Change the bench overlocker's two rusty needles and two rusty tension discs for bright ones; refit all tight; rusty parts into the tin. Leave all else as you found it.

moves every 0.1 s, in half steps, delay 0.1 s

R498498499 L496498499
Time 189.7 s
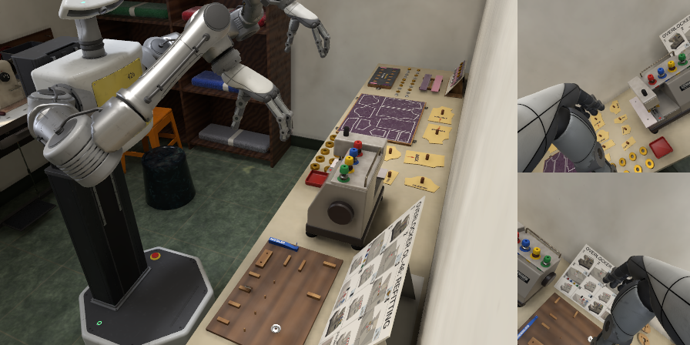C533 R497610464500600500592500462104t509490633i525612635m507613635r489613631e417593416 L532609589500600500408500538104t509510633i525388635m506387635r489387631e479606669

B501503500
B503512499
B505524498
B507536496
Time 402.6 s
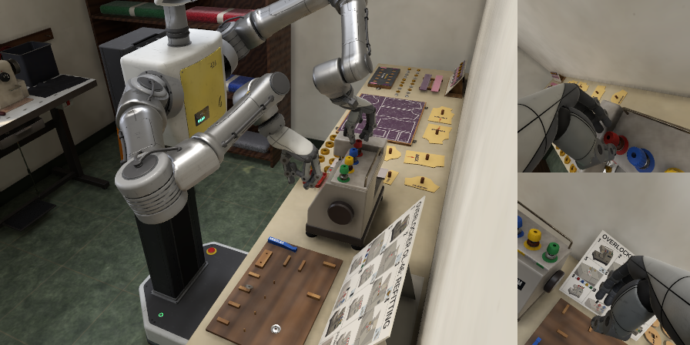C533 R519650468500600500590500457026t515530635i526571636m507571635r489543571e447607408 L566652523500600500406500465026t515470634i526428635m507428636r490456571e555557590

L499500504498608501500
L499504502498608501500
L499508502498606501500
L499510504498602501500e507528593
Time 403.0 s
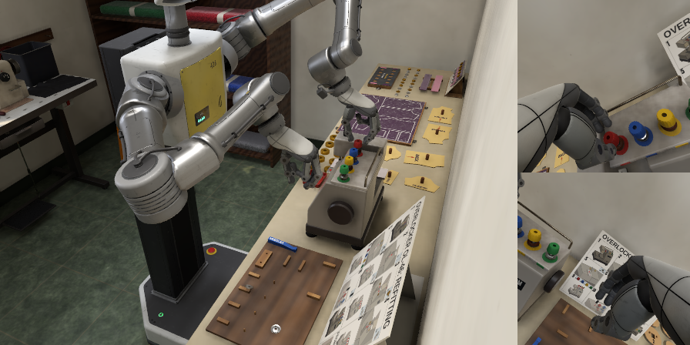C533 R519650468500600500590500457026t515530635i526571636m507571635r489543571e447607408 L565653523500600501411500545026t515470634i526428635m507428636r490456571e558560612

L499506504498580501500
L501500502496542501500
hold
L498500501
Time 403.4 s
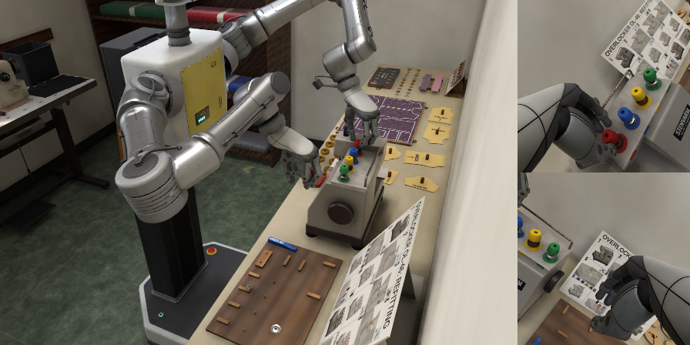C533 R519650468500600500590500457026t515530635i526571636m507571635r489543571e447607408 L566654524501600500441500581026t515470634i526428635m507428636r490456571e558563621

hold
Lt500498500i500502500m500504499
Lt501496500i500504500m500506499
Lm500505500
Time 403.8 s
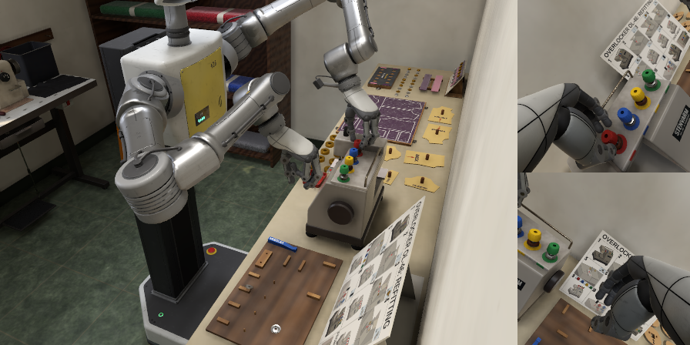C533 R519650468500600500590500457026t515530635i526571636m507571635r489543571e447607408 L566654523500600500441500580024t515469634i526429635m507430635r490456571e558563621

Lt501496500i500504500m500504500
Lt500501500i500504500m500504500
Li500504500m500505500
Li500505500m501500500
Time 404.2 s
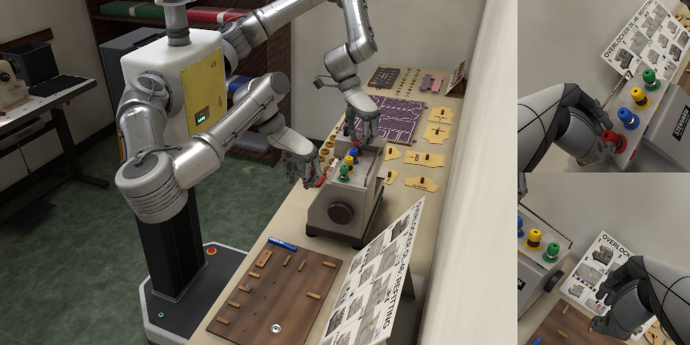C533 R519650468500600500590500457026t515530635i526571636m507571635r489543571e447607408 L566654523500600500440500580018t515468634i526434635m507434636r490456571e558563621

Li500505500m500499500
Lt501493498i499502499m500504498r500500499
Lt501486497i498505498m499507497r500500497
Lt501487497
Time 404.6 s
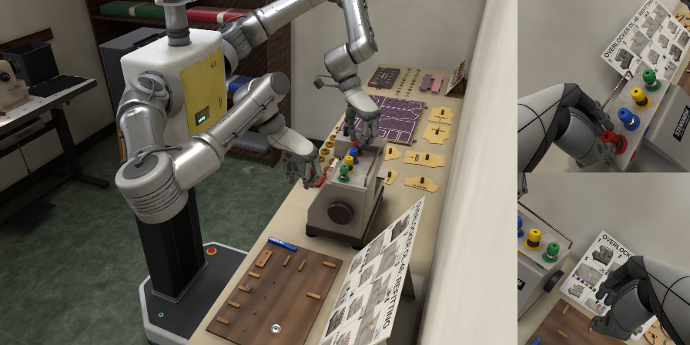C533 R519650468500600500590500457026t515530635i526571636m507571635r489543571e447607408 L566654523500600500440500580016t516468634i526436636m507435635r490456571e558563621

Lt501487497i499506498m500507497r500500497
L497498503500480500500t501488496i499507497r500500497e505504486
L499500502500436500500t500488496r500500497
L498498501500404500500t500488496m499508497r500500497
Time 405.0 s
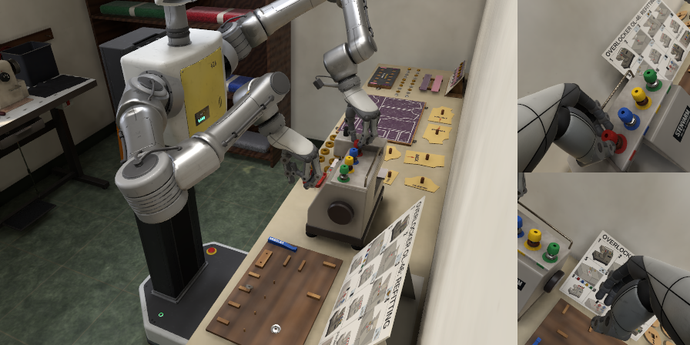C533 R519649468500600500590500457026t515530635i526571636m507571635r489543571e447607408 L566654524500600500431500573014t516466634i526436635m507435635r490456567e559563617

L498498501502392499500t500486496i498508497m499509496r500500497
L498498501502390499500t501484495i498509497r500499497e496492385
L498498501501388498500t501483495m500509496r500499497
L498496501501388498500t501482494
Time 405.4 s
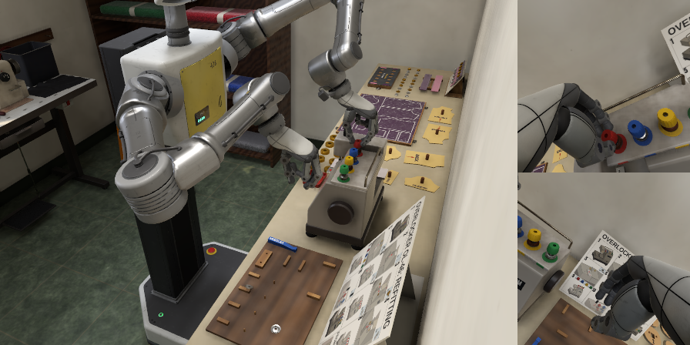C533 R519650468500600500590500457026t515530635i526571636m507571635r489543571e447607408 L566654523499600499400499502013t516466634i526436635m506436635r490456563e558561595

L499496502502390499500t500482494r500499498e494520408
L499498502502392499500t500482494
L499498502500390500500t500482494r499499499
L499498502500390500500t500482494r499499499
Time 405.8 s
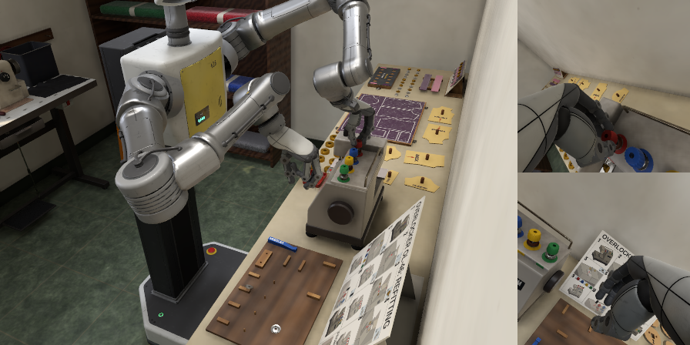C533 R519650468500600500590500457026t515530635i526571636m507571635r489543571e447607408 L565654524500600500430500428013t516466634i526436635m507436635r489455561e557566580

L499498502500390500500t500483495e502536460
L501498502500390500500t500483494
L501498502500390500500t500482494e512540491
L501498502498390501500t500483495
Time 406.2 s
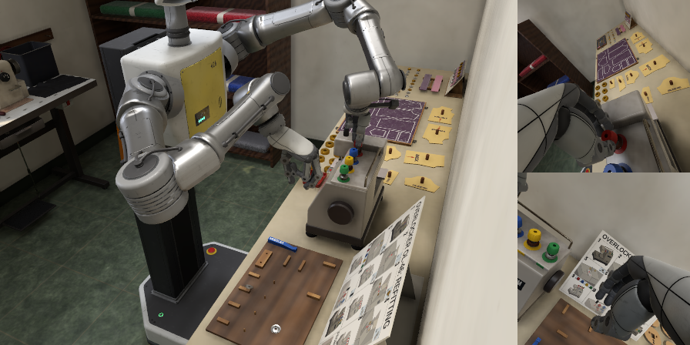C533 R519650468500600500590500457026t515530635i526571636m507571635r489543571e447607408 L565654523500600500505500400013t516466634i526436635m507436635r489454560e559574575

L501498502498390501500t499483495
L501498502498390501500t499483495
L501498502498390501500t499483494e521526552
L499498504498388501500t499483494
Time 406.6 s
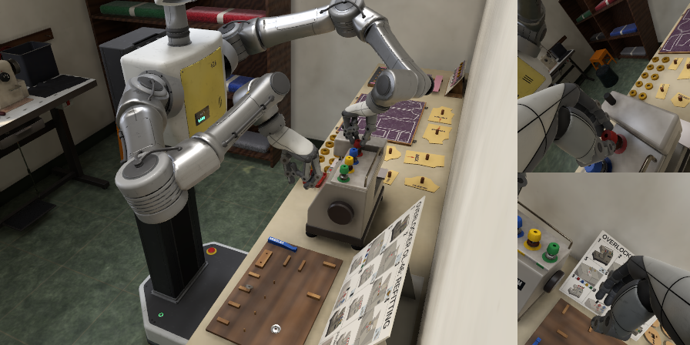C533 R519650468500600500590500457026t515530635i526571636m507571635r489543571e447607408 L565654523501600500576500435013t516466634i526436635m507436635r489454560e563580583

L499498504498390501500t499483494
L501498504498390501500t499483494
L499498504498388501500t499483494e505490596
L499498504498388501500t499483494
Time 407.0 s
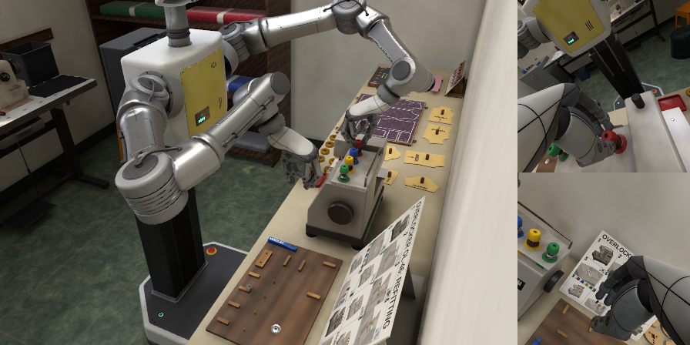C533 R519650468500600500590500457026t515530635i526571636m507571635r489543571e447607408 L566654523501600501599499512013t516466634i526436635m507436635r489454560e566580602

L499498502496390501500t499483494
L499498502496390501500t499483494
L499498504498390499500t499483494
L499498502498410499500t498483495
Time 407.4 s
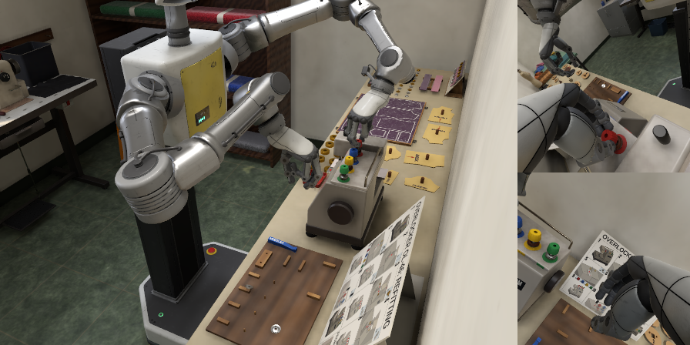C533 R519650468500600500590500457026t515530635i526571636m507571635r489543571e447607408 L566654523500600501559499581013t516466633i526436635m507436635r489454560e562572621

L499496502496452501500t498483495
Lt498483495
Lt498483494i499508497
Lt498485496i499507498m500508497
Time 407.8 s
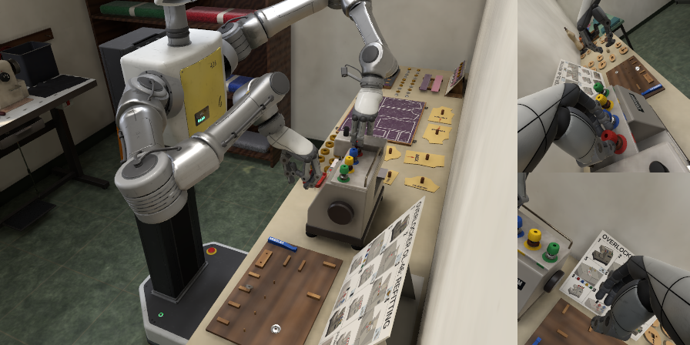C533 R519650468500600500590500457026t515530635i526571636m507571635r489543571e447607408 L566654523500600500532500595013t516466634i526436635m507436635r489454560e560569624

L499494502t497489496i499505498m500507497
L497484503t497489497
L497478503t497489497
L498476501t497488497
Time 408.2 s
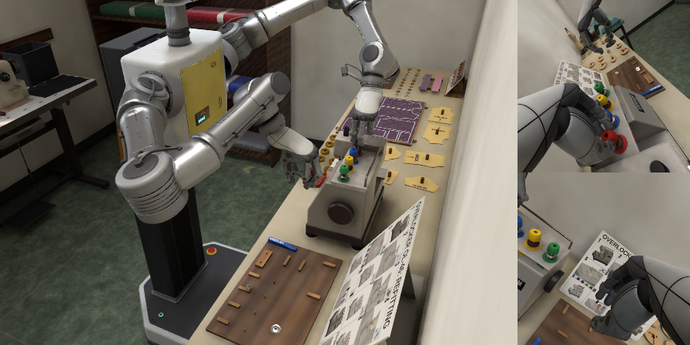C533 R519650468500600500590500457026t515530635i526571636m507571635r489543571e447607408 L566652524500600500532500595014t516466634i526436635m507436635r489454560e559568624

L498480501t497488497i499505499
Lt497488496
Lt497488496
Lt497488496
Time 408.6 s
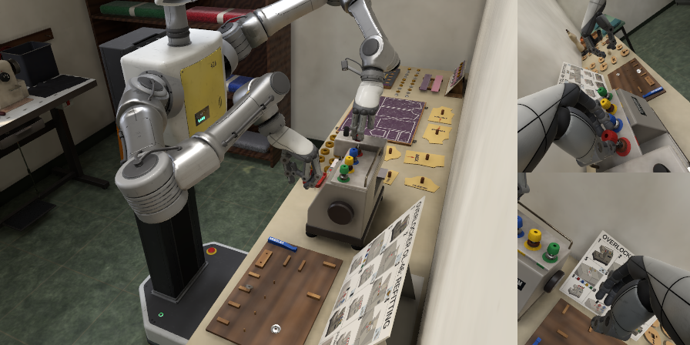C533 R519650468500600500590500457026t515530635i526571636m507571635r489543571e447607408 L566649524500600500532501595014t516466634i526436635m507436635r489454560e559567625

Lt497488496
L499486502t497488496
L501462504t497488496
L508454521t497488496
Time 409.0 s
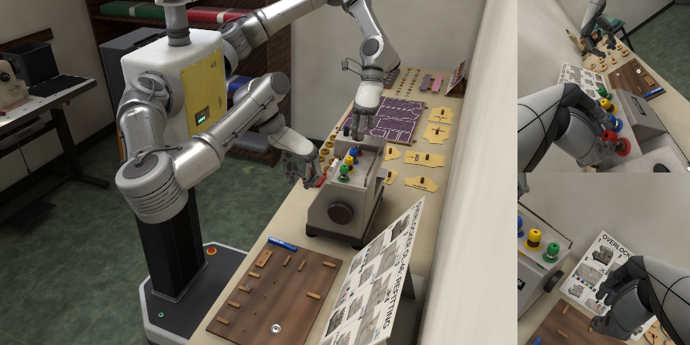C533 R519650468500600500590500457026t515530635i526571636m507571635r489543571e447607408 L566647524500600500532501595014t516466633i526436635m507436635r489454560e558565625

L522466552t497488496
R508498512 L537482581t496488497e483502559
R526498534 L543492598t497487496
R544496554 L547496603t497485496i498506498m499508497
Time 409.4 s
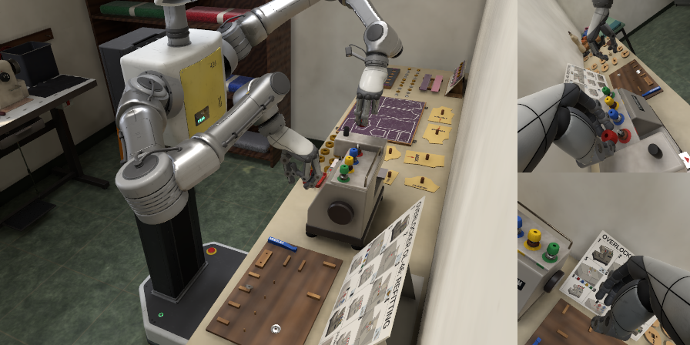C533 R520650470500600500590500457026t515530635i526571636m507571635r489543571e452608409 L571641536500600499532501595014t516466634i526436635m507436635r489454560e554565638

R553496566 L549498605t497483494i498507497m499509496
R557496572 L547498603t497482494
R555496574 L545498604502500499500t497483494i498508497
R555496572e589492554 L541496597t497483495
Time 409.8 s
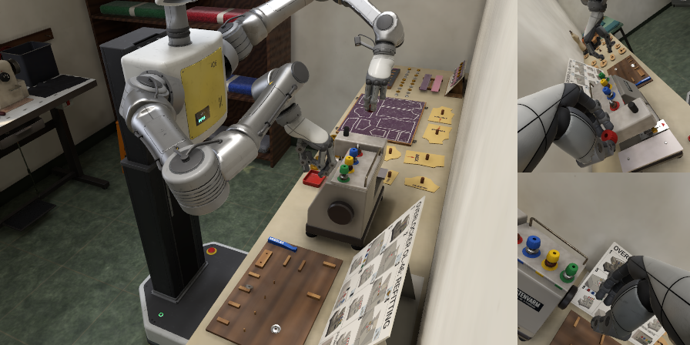C533 R533649484499600500590500457026t515530635i526571636m507571635r489543571e474610419 L582641558500600499532501595013t516465633i526436635m506436635r489454560e548569653

R554498570e577476556 L537496581t497483495e485510529
R556496570 L526498557t497483495
R556496568 L511498524t497483495
R555498566 L499500504t496486495i499507498m500508496
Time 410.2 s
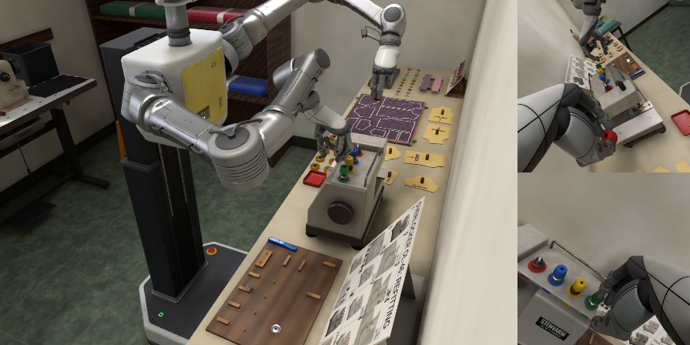C533 R545649500499600499590500457026t515530635i526571636m507571635r489543571e491606433 L590641574500600499532501595013t516465634i526436635m506436635r489454560e545571659

R555496566 Lt495489496i499505498m500507497
R554498568 Lt495489496
R555496572 Lt495489496
R550500563e545510565 Lt495488496i499504499m500506497
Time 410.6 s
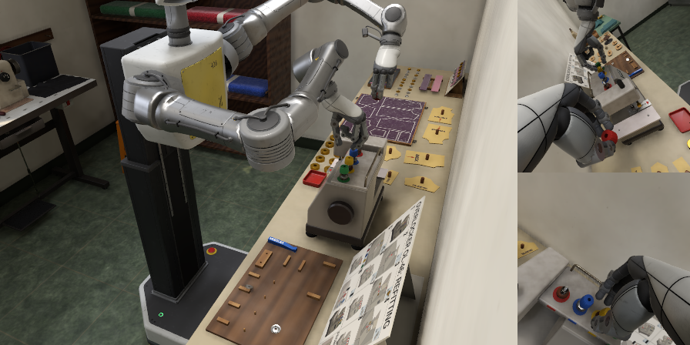C533 R558649515499600499590501457026t515530635i526571636m507571635r489543571e503604448 L590641574500600500532500595014t516466633i526436635m507436635r489454560e545571659

R537508546e532516547 Lt495488496
R519512526e518512526 Lt495488496
R506506509 Lt495489497i499505499
Lt495489497
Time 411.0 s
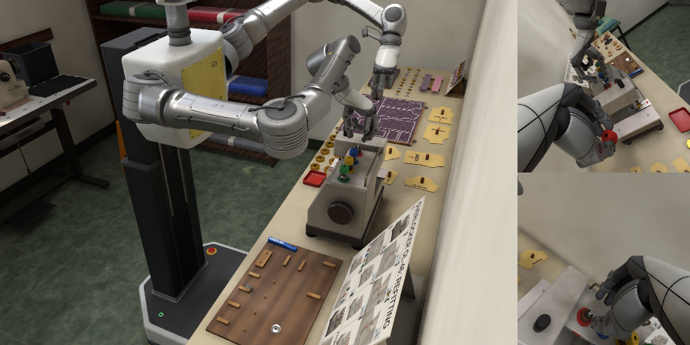C533 R566651524499600499590500457026t515530635i526571636m507571635r489543571e507606455 L590641574500600500532500595014t516466633i526436635m507436635r489454560e545570659

Lt495489497
Lt495488496
Lt495488496
L498498499t494488496
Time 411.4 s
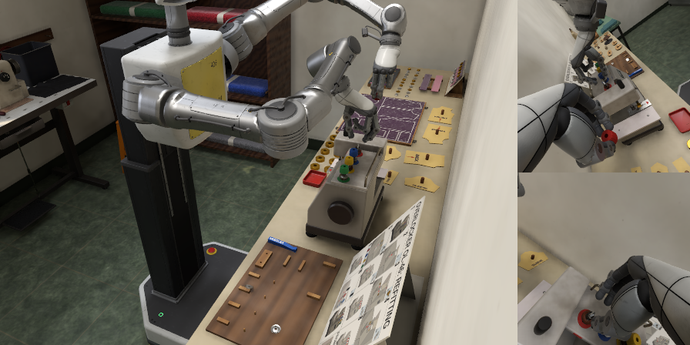C533 R566650524500600500590500457026t515530635i526571636m507571635r489543571e507606455 L590640574500600500532500595014t516466633i526436635m507436635r489454560e545571659

R495498497 Lt494489496
R495496495 L495496497t494489497
Lt494488497
R498498499 Lt494488497
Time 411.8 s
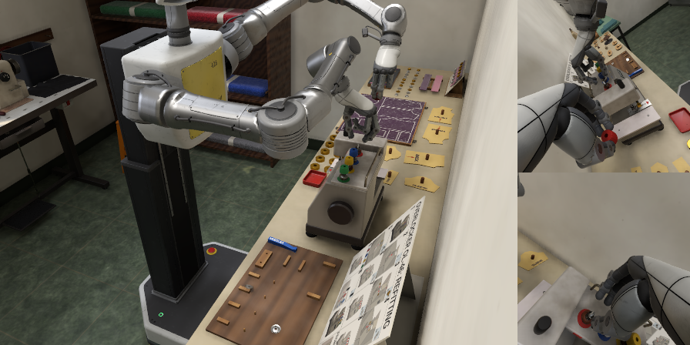C533 R566650523500600500590500457026t515530635i526571636m507571635r489543571e507606455 L590640574500600500532500595014t516466633i526436635m507436635r489454560e545570659

L498498499t494488497
R498500499 Lt494488496
R498518499 Lt494488496
R496538499 Lt494488496
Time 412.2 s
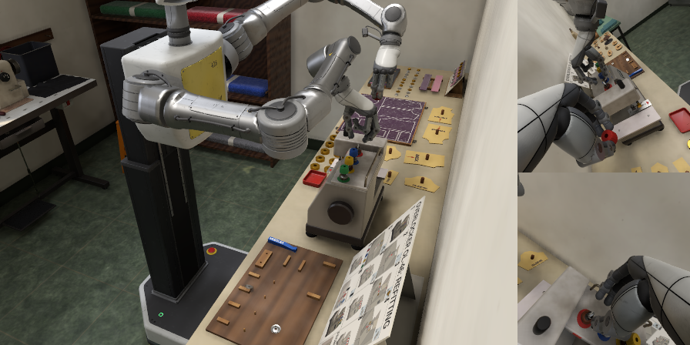C533 R566652523500600500590500457026t515530635i526571636m507571635r489543571e507607455 L590640574500600500532500595014t516466634i526436635m507436635r489454560e545570659

R496542499 Lt494488496
R496534499 Lt494488496
R498518499 Lt494488496
Lt494488496
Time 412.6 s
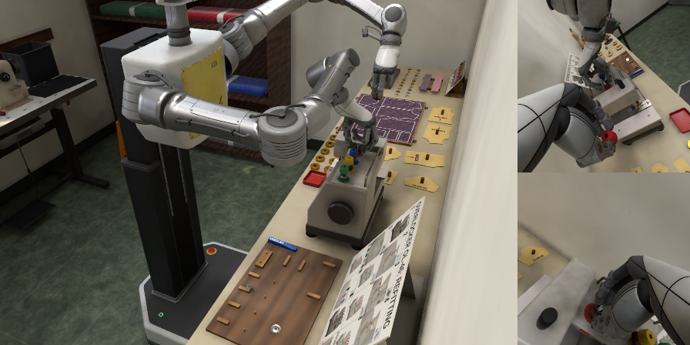C533 R566659523500600500590500457026t515530635i526571636m507571635r489543571e507611455 L590640574500600500532500595014t516466633i526436635m507436635r489454560e545570659

Lt494488497
R496498499 Lt494488497
Lt494488497
Lt494488496
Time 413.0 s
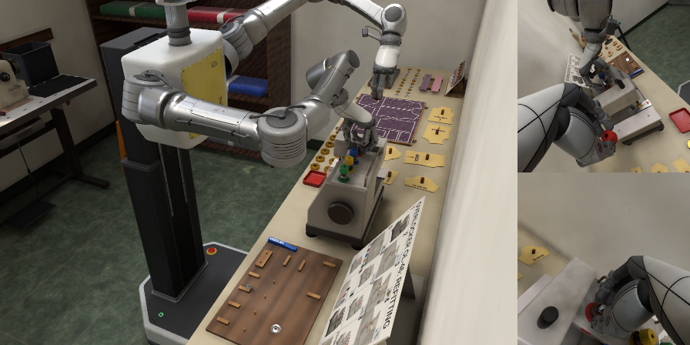C533 R566659523500600500590500457026t515530635i526571636m507571635r489543571e507611455 L590640574500600500532500595014t516466634i526436635m507436635r489454560e545570659

Rt501505500i500496500m500497500 Lt494488496m500506498
Rt501507500i500495500m500495500 Lt494488496
Ri500494500 Lt494488496
Rt501506500i500494500m500495500 Lt494489496
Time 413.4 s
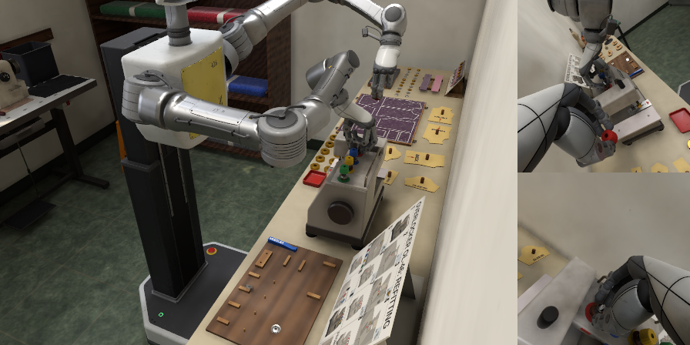C533 R566659523500600500590500457015t516535635i526567636m507567635r489543571e507611454 L590640574500600500532500595014t516466634i526436635m507436635r489454560e545570659

Rt501505500i500494500m500495500 Lt494489496
Rt501505500i500494500m500495500 Lt494489496
Rt500501500i500494500m500495500 Lt494489496
Ri500499499m500495500 Lt494489497
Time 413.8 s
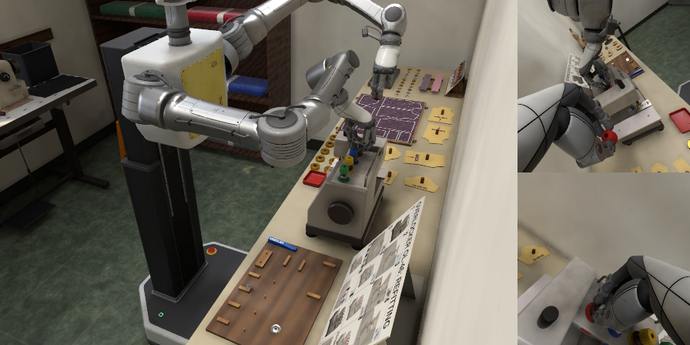C533 R566659523500600500590500457007t516539635i526561636m507562635r489543571e507611455 L590640574500600500532500595014t516466633i526436635m507436635r489454560e545570659

Rt500500499m500495500 Lt494489497
Rt501509498i499496499m500499499 Lt494489497
Rt502514496i499493499m500499498r500500497 Lt494488496
Rt501511497i499494499 Lt494488496
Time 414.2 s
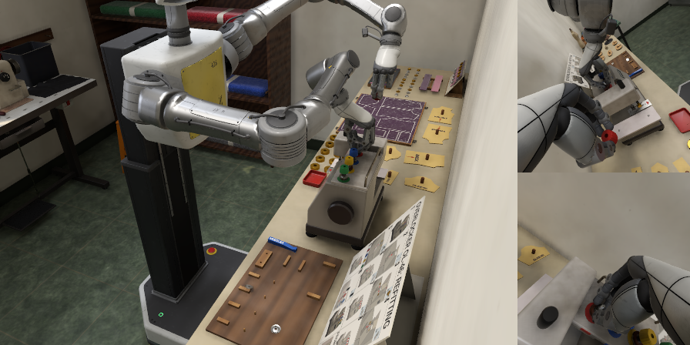C533 R566659523500600500590500457004t517540635i526560636m507560635r489543571e507611455 L590640574500600500532500595014t516466633i526436635m507436635r489454560e545570659

Rt501510497m500497498r500500497 Lt494488496
Rt501510497i498494498r500500497 Lt494489497
Rt501511496m500496498r500500497 Lt494489497
Rt501511497r500500497 Lt494489497
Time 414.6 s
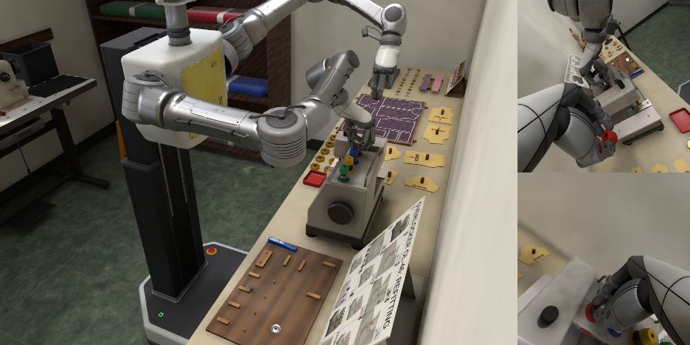C533 R566659523500600500590500457004t517540635i526560636m507560635r489544567e507611454 L590640574500600500532500595014t516466633i526436635m507436635r489454560e545570659

Rt501511497r500501497 Lt494489497
Rt501511497r500501497 Lt494489496
Rt501511497r500501497 Lt494489496
R498492499t501511497r500501497 Lt494489496
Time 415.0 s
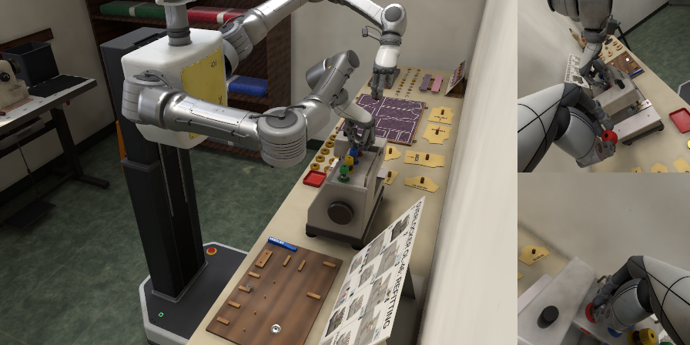C533 R566659523500600500590500457004t517540635i526560636m507560634r489545563e507611454 L590640574500600500532500595014t516466633i526436635m507436635r489454560e545570658

R498478499t501511496 Lt494489497
R498464499t501511496r500501498 Lt494489497
R498456499t501513495i498493497r500501499 Lt494489497
R509460510t501511497 Lt494489497
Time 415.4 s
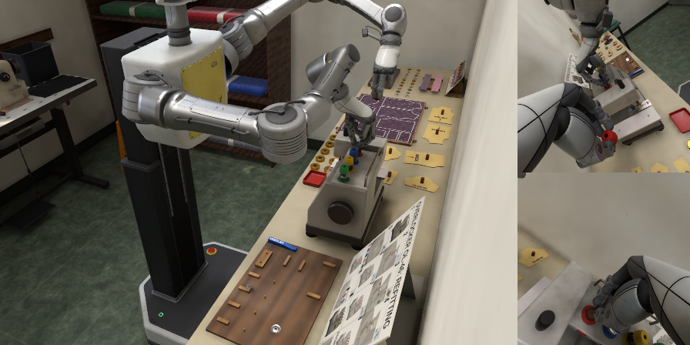C533 R566653523500600500590500457003t517541634i526560636m507560635r489546560e507607455 L590640574500600500532500595014t516466633i526436635m507436635r489454560e545570659

R527476530t500510497e521496538 Lt494489497
R540490547t500510497 Lt494489497
R545502550t501511497 Lt494489497
R536510540t501513495i498492497 Lt494489496
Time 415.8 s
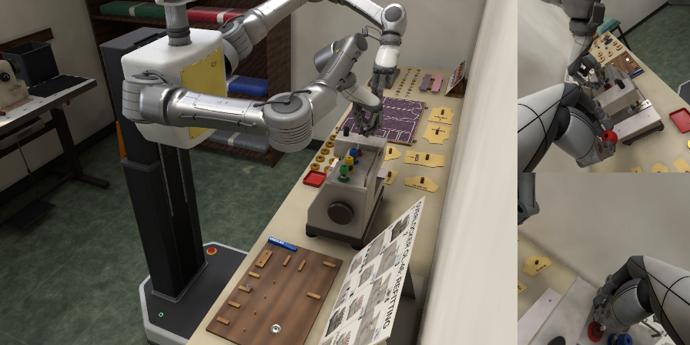C533 R574650532499600499590501457003t517541635i526560636m507560635r489546560e512605465 L590640574500600500532500595014t516466634i526436635m507436635r489454560e545570659

R518516522501500498500t501514495m499495498 Lt494489496m499507497
R504522507t501515495i498491497 Lt494489496
R498526499t500512496i498492497 Lt494489497
R498520499t500509497m500497499 Lt494489497
